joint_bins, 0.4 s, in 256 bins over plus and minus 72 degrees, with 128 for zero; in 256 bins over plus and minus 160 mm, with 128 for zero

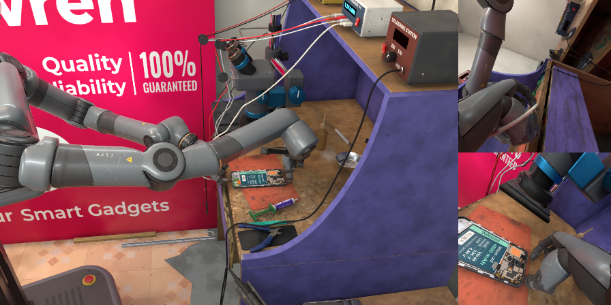R joints 68 28 -35 35 82 -67 -53, 765 -195 120, 4 1 -100, 53 85 3, 17, tips 16 23 123, 26 70 125, 6 44 75, -13 40 66. L joints 35 26 -52 101 48 -26 -36, 581 -128 106, 55 -41 -73, 4 88 -47, 0, tips 15 -36 107, 25 -56 110, 6 -45 63, -14 -43 56. Torso joints 497. Base. Camera 184 -990 887, 35 73 -58, 90 -43 0

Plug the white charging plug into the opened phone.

128 128 128 128 128 128 128 47 128 128 128 128 128 128 128 128 128 128 128 128 129 128 128 127 129 128 127 0 128 128 128 128 128 128 128 128 128 128 128 128 128 128 128 128
